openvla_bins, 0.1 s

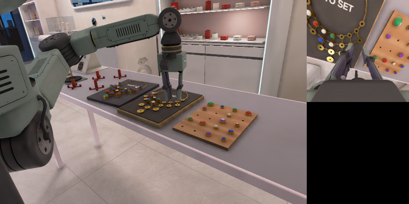R 71 -25 713, 9 91 41, 92 9 -39, 25. Base. Camera 346, -9 -91 -40

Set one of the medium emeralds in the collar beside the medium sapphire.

137 133 114 128 129 128 52 128 128 128
